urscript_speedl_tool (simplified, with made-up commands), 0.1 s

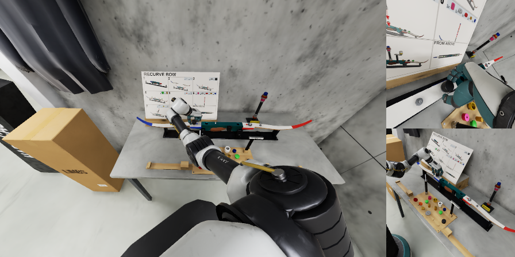R 7 619 640, 2 100 1, 80 -2 60, 40, tips 15 20 124, 23 75 125, 6 74 125, -10 41 62, -22 40 56. Base. Head -34 47. Camera 756, 0 73 68, 100 0 0

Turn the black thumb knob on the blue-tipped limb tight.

speedl(in_tool([-0.058, 0.058, -0.001, 0.07, 0.06, 0.00]), a=5)
rq_move(149)
set_thumb([0.000, 0.000, 0.000])
set_index([0.000, 0.000, 0.000])
set_middle([0.000, 0.000, 0.000])
set_ring([0.001, 0.002, 0.010])
set_little([0.004, -0.004, 0.017])
set_base([0.000, 0.000, 0.00])
set_head([0.00, 0.00])
